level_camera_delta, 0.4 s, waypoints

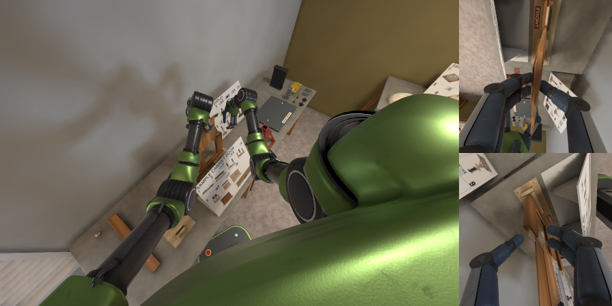R -14 713 633, -27 95 -18, 52 -1 -85, 36, tips 0 -27 146, 12 26 146, -12 26 146. L -122 636 535, 18 98 11, -79 7 61, 5, tips 0 12 145, 12 -10 147, -12 -10 146. Base. Camera 1046, 0 86 52, 100 0 0

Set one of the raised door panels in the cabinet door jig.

Rt500500500i500500500m500500500 L496631503498500498495t500471483i500528484m500525486 B500500500
